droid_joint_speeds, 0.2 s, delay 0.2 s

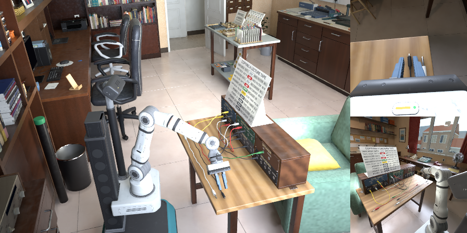R joints 28 11 101 -42 49 76, 506 -360 802, 12 -63 -76, -98 -18 -1, 21. Torso joints 124. Camera 257 -1567 1862, 3 88 -47, 100 -7 -7

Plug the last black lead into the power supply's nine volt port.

[0.00, 0.05, 0.06, -0.08, -0.08, 0.11, 0.81, 0.000]
